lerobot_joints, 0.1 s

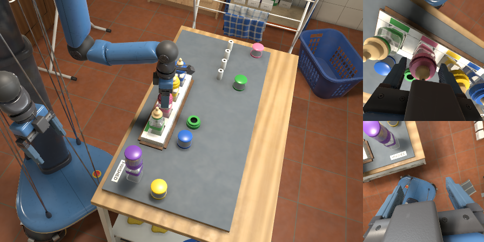R joints -29 -5 138 0 -114 0, 375 -54 1110, 28 16 -95, 48 -88 0, 94. L joints 37 -7 116 0 -109 -165, 325 400 978, 1 0 -100, -79 61 0, 71. Torso joints 831. Base. Camera 985 -130 1950, -44 42 -80, 62 79 7
{"right_j1.pos": -28.6, "right_j2.pos": -4.7, "right_j3.pos": 138.0, "right_j4.pos": 0.1, "right_j5.pos": -114.4, "right_j6.pos": 0.1, "right_grip.pos": 100, "left_j1.pos": 36.8, "left_j2.pos": -6.9, "left_j3.pos": 116.4, "left_j4.pos": 0.0, "left_j5.pos": -109.1, "left_j6.pos": -164.7, "left_grip.pos": 76, "t1.pos": 830.6, "forward.pos": 0.0, "left.pos": 0.0, "turn_left.pos": 0.0}

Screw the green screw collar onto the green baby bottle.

{"right_j1.pos": -28.6, "right_j2.pos": -4.7, "right_j3.pos": 138.0, "right_j4.pos": 0.1, "right_j5.pos": -114.4, "right_j6.pos": 0.1, "right_grip.pos": 100, "left_j1.pos": 36.8, "left_j2.pos": -5.3, "left_j3.pos": 120.0, "left_j4.pos": 0.0, "left_j5.pos": -113.6, "left_j6.pos": -162.6, "left_grip.pos": 76, "t1.pos": 830.7, "forward.pos": -0.1, "left.pos": 0.1, "turn_left.pos": 0.0}
